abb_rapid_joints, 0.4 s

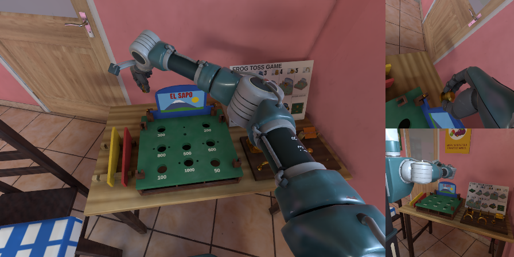R joints 82 7 -76 60 57 -65 23, 709 97 256, 6 -9 -99, 87 50 1, 15, tips 15 32 124, 24 60 125, 6 63 125, -10 43 56, -22 42 51. Torso joints 715. Base. Head -8 50. Camera 132 -12 672, 63 -9 -77, -14 -99 0
MoveAbsJ [82.3,6.9,-75.6,60.4,57.0,-64.9,22.6], vmax, fine, tool0;
g_MoveTo 14.8;
Set_thumb [15.0,32.0,123.9];
Set_index [23.9,60.2,124.8];
Set_middle [5.8,63.3,124.8];
Set_ring [-10.2,42.8,56.3];
Set_little [-22.0,41.8,51.2];
Set_torso [715.0];
Set_base [0.0,0.0,0.0];
Set_head [-8.0,50.0];

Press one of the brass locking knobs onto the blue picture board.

MoveAbsJ [77.1,2.0,-79.5,51.9,54.0,-56.1,22.7], vmax, fine, tool0;
g_MoveTo 0.0;
Set_thumb [15.1,41.4,121.0];
Set_index [23.5,57.2,123.8];
Set_middle [5.7,57.5,123.0];
Set_ring [-10.5,42.2,56.7];
Set_little [-21.7,41.9,51.4];
Set_base [-0.2,-0.1,0.0];
